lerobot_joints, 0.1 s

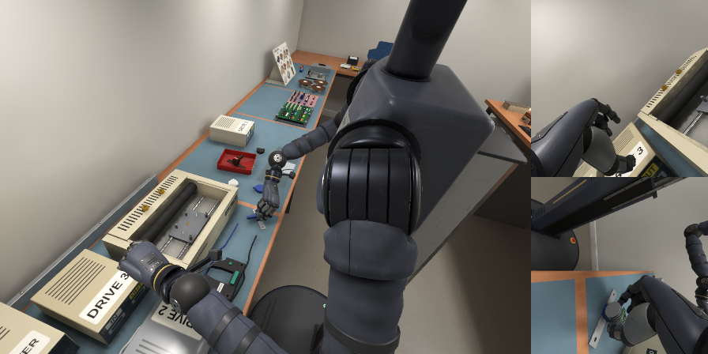R joints 6 50 -52 101 92 -46 -131, 312 -146 31, 41 36 -84, -66 75 0, 17, tips 15 24 125, 15 69 125, 6 43 74, -10 41 66, -21 39 59. L joints -19 31 -4 116 16 -21 6, 487 262 181, 57 -6 -82, -78 26 -56, 40, tips 15 -9 124, 15 -84 126, 6 -44 74, -10 -40 66, -22 -39 60. Torso joints 864. Base. Camera 130 491 764, 21 -74 -63, -93 -35 10
{"right_j1.pos": 5.8, "right_j2.pos": 50.5, "right_j3.pos": -51.7, "right_j4.pos": 100.8, "right_j5.pos": 91.8, "right_j6.pos": -45.8, "right_j7.pos": -131.4, "right_grip.pos": 18, "right_thumb_x.pos": 14.9, "right_thumb_y.pos": 24.0, "right_thumb_z.pos": 124.6, "right_index_x.pos": 15.3, "right_index_y.pos": 68.6, "right_index_z.pos": 125.4, "right_middle_x.pos": 5.8, "right_middle_y.pos": 43.3, "right_middle_z.pos": 74.0, "right_ring_x.pos": -9.6, "right_ring_y.pos": 40.7, "right_ring_z.pos": 66.0, "right_little_x.pos": -21.1, "right_little_y.pos": 38.7, "right_little_z.pos": 59.5, "left_j1.pos": -18.8, "left_j2.pos": 31.3, "left_j3.pos": -4.4, "left_j4.pos": 116.1, "left_j5.pos": 16.5, "left_j6.pos": -20.7, "left_j7.pos": 5.7, "left_grip.pos": 41, "left_thumb_x.pos": 15.2, "left_thumb_y.pos": -9.4, "left_thumb_z.pos": 124.5, "left_index_x.pos": 15.0, "left_index_y.pos": -84.2, "left_index_z.pos": 125.7, "left_middle_x.pos": 6.5, "left_middle_y.pos": -43.6, "left_middle_z.pos": 73.7, "left_ring_x.pos": -9.9, "left_ring_y.pos": -40.0, "left_ring_z.pos": 66.1, "left_little_x.pos": -21.6, "left_little_y.pos": -39.2, "left_little_z.pos": 59.6, "t1.pos": 864.2, "forward.pos": 0.0, "left.pos": 0.0, "turn_left.pos": 0.0}

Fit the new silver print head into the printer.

{"right_j1.pos": 5.8, "right_j2.pos": 50.5, "right_j3.pos": -51.7, "right_j4.pos": 100.8, "right_j5.pos": 91.8, "right_j6.pos": -45.8, "right_j7.pos": -131.4, "right_grip.pos": 0, "right_thumb_x.pos": 15.9, "right_thumb_y.pos": 32.6, "right_thumb_z.pos": 122.8, "right_index_x.pos": 16.2, "right_index_y.pos": 60.1, "right_index_z.pos": 123.7, "right_middle_x.pos": 5.8, "right_middle_y.pos": 43.7, "right_middle_z.pos": 73.5, "right_ring_x.pos": -9.6, "right_ring_y.pos": 40.7, "right_ring_z.pos": 65.0, "right_little_x.pos": -21.1, "right_little_y.pos": 39.7, "right_little_z.pos": 58.5, "left_j1.pos": -18.8, "left_j2.pos": 31.3, "left_j3.pos": -4.4, "left_j4.pos": 116.1, "left_j5.pos": 16.5, "left_j6.pos": -20.7, "left_j7.pos": 5.7, "left_grip.pos": 41, "left_thumb_x.pos": 15.2, "left_thumb_y.pos": -8.8, "left_thumb_z.pos": 124.5, "left_index_x.pos": 15.0, "left_index_y.pos": -84.9, "left_index_z.pos": 125.6, "left_middle_x.pos": 6.5, "left_middle_y.pos": -43.6, "left_middle_z.pos": 73.8, "left_ring_x.pos": -9.9, "left_ring_y.pos": -40.1, "left_ring_z.pos": 65.9, "left_little_x.pos": -21.4, "left_little_y.pos": -39.2, "left_little_z.pos": 59.6, "t1.pos": 864.2, "forward.pos": 0.0, "left.pos": 0.0, "turn_left.pos": 0.0}
